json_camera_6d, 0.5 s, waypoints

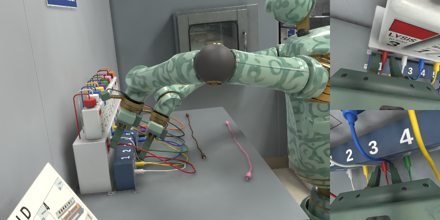R -77 153 1261, -42 91 6, -3 -8 100, 26. L -154 98 1119, -42 86 29, -3 -33 94, 26. Base. Camera 504, -9 -96 -25
{"right": {"position": [-0.077, 0.153, 1.261], "rotation": [-0.908, -0.415, -0.063, -0.034, -0.077, 0.996], "gripper": 0.026}, "left": {"position": [-0.154, 0.098, 1.119], "rotation": [-0.909, -0.384, -0.160, -0.026, -0.331, 0.943], "gripper": 0.026}, "base": [0.000, 0.000, 0.000]}

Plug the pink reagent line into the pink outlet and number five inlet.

{"right": {"position": [-0.019, 0.043, 1.273], "rotation": [-0.887, -0.448, 0.111, 0.177, -0.109, 0.978], "gripper": 0.026}, "left": {"position": [-0.104, 0.056, 1.084], "rotation": [-0.894, -0.358, -0.269, -0.158, -0.310, 0.937], "gripper": 0.026}, "base": [0.000, 0.000, 0.000]}
